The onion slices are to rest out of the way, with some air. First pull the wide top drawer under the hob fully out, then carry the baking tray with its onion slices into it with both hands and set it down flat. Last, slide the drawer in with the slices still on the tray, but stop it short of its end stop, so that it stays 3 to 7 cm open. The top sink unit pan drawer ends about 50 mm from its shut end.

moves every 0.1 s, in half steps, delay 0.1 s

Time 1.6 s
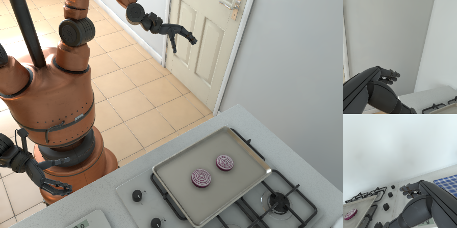C548 R443678346591532527530498405081t513490603i518589604m503590605r489590602e355605380 L530639465557553437422511439080t513510603i518411604m503411605r489410602e433575516

hold
R500496500 L500496500
R500486500e500486500 L500484500e500486500
R500470500e500470500 L500470500e501470499
R499458501e500458500 L500458500e500460500
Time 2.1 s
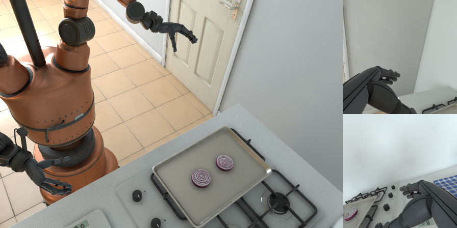C548 R443676346591532527530498405081t513490603i518589604m503590605r489590602e355604380 L530637465557553437422511439080t513510603i518411604m503411605r489410602e433574516

R499450501e497452503 L499450501e496458501
R500446500e496450504 L499448501e493456501
R500454500e499456501 L500454500e497458500
R500460500e500460500 L500458500e500460500
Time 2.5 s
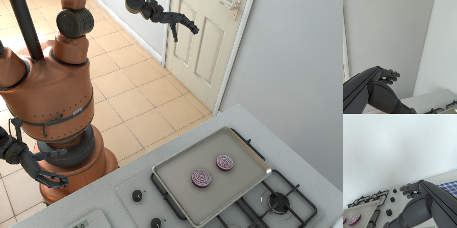C548 R443665346591532527530497405081t513490603i518589604m503590605r489590602e354594381 L530626465557553436421511439080t513510603i518411604m503411605r489410602e432565516

R500460500e500460500 L500460500e500460500
R500458500e500458500 L500460500e500458500
R499458501e500460500 L499458501e500460500
R499460501e501460499 L499460501e500460500
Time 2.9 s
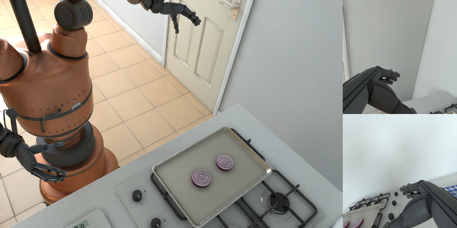C548 R443656346591532527530498405081t513490603i518589604m503590605r489590602e354585381 L530618465556553436421511439080t513510603i518411604m503411605r489410602e432556516

R500460500e501460499 L500458500e500460500
R501462501e501462499 L500460500e503460500
R501462501e501462499 L500462500e503458500
R500470500e503466494 L500472500e509460497
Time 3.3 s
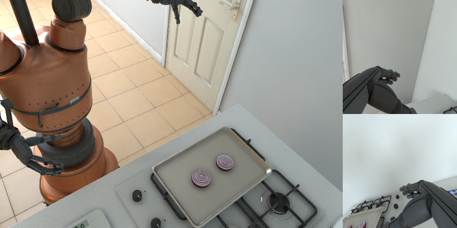C548 R443648346591532527530498405081t513490603i518589604m503590605r489590602e354577381 L530609465557553437422511439080t513510603i518411604m503411605r489410602e432547517

R499484499e503480494 L500484500e509474497
R499494499 L500494500
hold
hold
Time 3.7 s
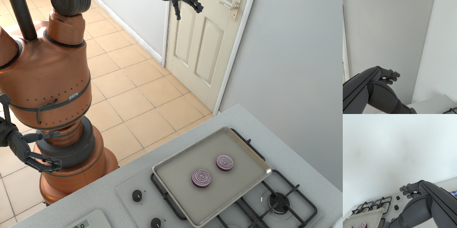C548 R443645346591532527530498405081t513490603i518589604m503590605r489590602e355572380 L530606465556553437422511439080t513510603i518411604m503411605r489410602e434542516

hold
hold
Rt500511501i500488501m500488500r500488500 L499518496503504497500t500489501i500512501m500512500r500512500
L497542489509508494500
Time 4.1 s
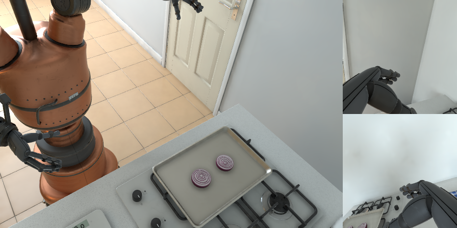C548 R443645346591532527530498405081t513490603i518589604m503589605r489590602e355572380 L530606465557553436421511439080t513510603i518411604m503411605r489410602e433542516

Rt500513501i500487500m500488500r500489500 L494568483511514492500t500487501i500513500m500512500r500511500
Rt500511500i500490500m500488500r500489500 L492584477514518489500t500489500i500510500m500512500r500512500
Rt500512500i500488500m500488500r500488500 L490596473517520486500t500489500i500512500m500512500r500512500
Rt500511500i500488500m500488500r500489500 L490600473519522485500t500489500i500510500m500512500r500512500
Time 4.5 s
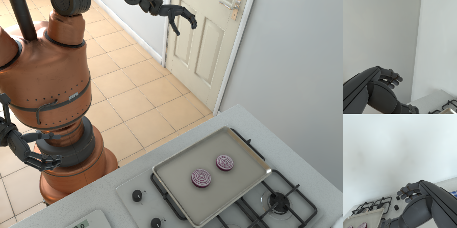C548 R443645346591532527530498405054t513505605i518572605m503573605r490574602e355572380 L528622461553555436416522450054t513495605i518428605m503427605r490427602e445544512

Rt500511500i500489500m500488500r500488500 L489602472520522486500t500495500i500503500m500501500r500506500
Rt500509500i500495500m500495500r500495500 L489602472520522486500t501481497i500510499m500505499r500504500
Rt500503500i500496500m500495500r500495500 L490602470519524485500t500497500i500502500m500502500
Rt500503500 L493600473519524485500t501488498i500509499m500507499
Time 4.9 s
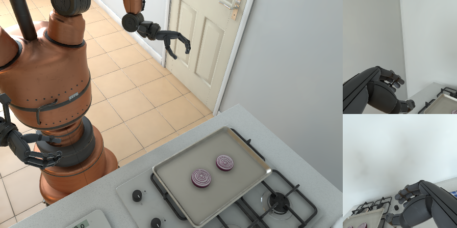C548 R443645346591532527530498405030t513518605i518560606m503561605r490562602e355572380 L526645454548559435413538469031t513481604i518438605m503435605r490436602e469555501

Rt501507498i500494499m500496499 L490604473521524485500t499506501i500497500m500501500
Rt500501500i500499500m500499500r500499500 L490602473521522485500
Rt500501500i500501500 L489602472520522486500
Rt499498500 L489602472520524486500t500503500
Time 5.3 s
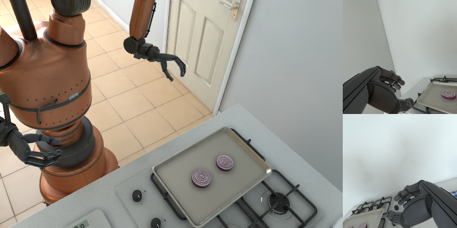C548 R443645346591532527530498405024t513521604i518557605m503558605r490560602e355572380 L524668448544564437414551492032t512483605i518438605m503437605r490436602e488577491

Rt500499500 L489602472520524483500
L490602473520524483500
L492602472521524485500
L490602470520522486500
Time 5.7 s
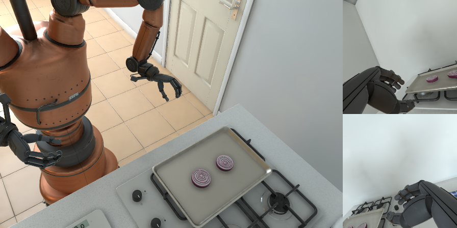C548 R443645346591532527530498405026t513520604i518559605m503558605r490560602e355572380 L522690442541568439422561515035t512484604i518437605m503437605r490436602e497599481

L489602472520522486500
L489602472520522486500
L489604472521522485500
L489602472520522486500
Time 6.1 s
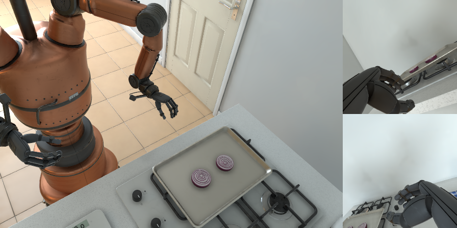C548 R443645346591532527530498405026t513520604i518559605m503558605r490560602e355572380 L519713436538572443433565537035t512484604i518437605m503437605r490436602e497620473

L490598473518522487500
L490592473518520487500
L490580479516516490500
L492566483511512492500
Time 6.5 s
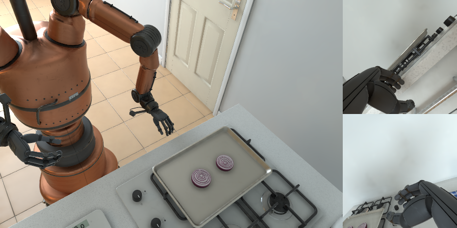C548 R443645346591532527530498405026t513520604i518559605m503558605r490560602e355572380 L517735430537576447448564556035t512484604i518437605m503437605r490436602e493639467

L496546487509510494500
L497532491507508496500
L497516494
hold
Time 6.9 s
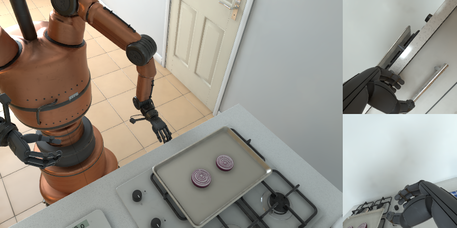C548 R443645346591532527530498405026t513520604i518559605m503558605r490560602e355572380 L516744427537578449454563563035t512484604i518437605m503437605r490436602e488649466

hold
hold
hold
L509508494
L516516487
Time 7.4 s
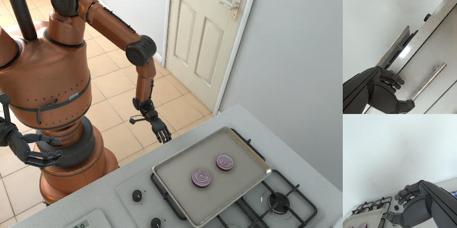C548 R443645346591532527530498405026t513520604i518559605m503558605r490560602e355572380 L516744427537578449454563563035t512484604i518437605m503437605r490436602e488649466

L523526478
L528534472501500499500
L528536472
L524532473
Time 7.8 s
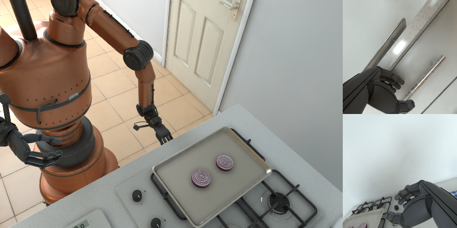C548 R443645346591532527530498405026t513520604i518559605m503558605r490560602e355572380 L522751422537578449455563563035t512484604i518437605m503437605r490436602e485655466

L517528480
L510520487
L506510494
hold
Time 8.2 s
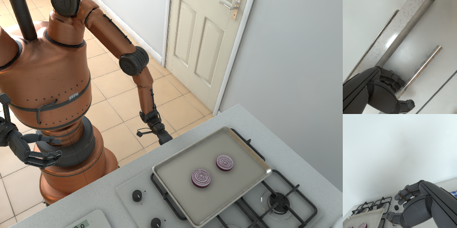C548 R443645346591532527530498405026t513520604i518559605m503558605r490560602e355572380 L525756418537578449455563563035t512484604i518437605m503437605r490436602e481663467

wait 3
Lt500495500i500504500m500504500r500505500
hold
Lt500495500i500504500m500504500r500505500
Lt500496500i500504500m500504500r500505500
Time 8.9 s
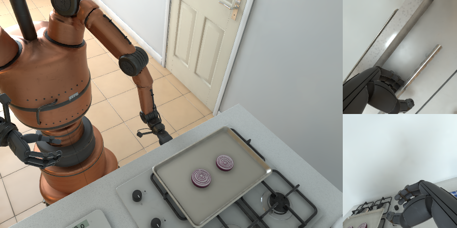C548 R443645346591532527530498405026t513520604i518559605m503558605r490560602e355572380 L525756418537578449455563563029t513481604i518440605m503440605r490440602e481664467

Lt500496500i500504500m500504500r500505500
Lt500496500i500504500m500504500r500505500
Lt500496500i500504500m500504500r500505500
Lt500496500i500504500m500504500r500505500
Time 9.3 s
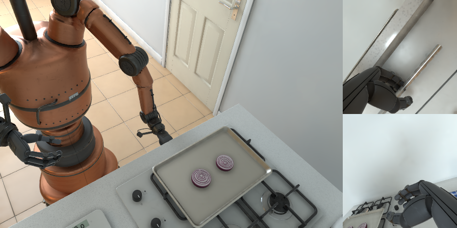C548 R443645346591532527530498405026t513520604i518559605m503558605r490560602e355572380 L525756418537578449455563563020t513477604i518444605m503444605r490446602e481664467

Lt500496500i500504500m500504500r500505500
Lt500496500i500504500m500504500r500506500
Lt500496500i500504500m500504500r500506500
Lt500496500i500505500m500505500r500506500
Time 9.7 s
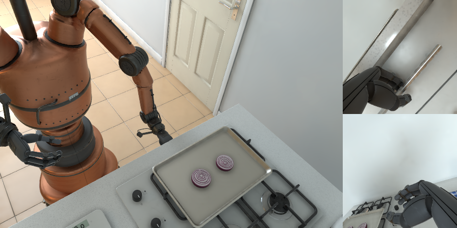C548 R443645346591532527530498405026t513520604i518559605m503558605r490560602e355572380 L525756418537578449455563563011t513472604i518449605m503449605r490452602e481664467

Lt500496500i500505500m500505500r500501499
Lt500495500i500505500m500505500r500500499
Lt500495500i500505500m500505500
Li500503500m500502500
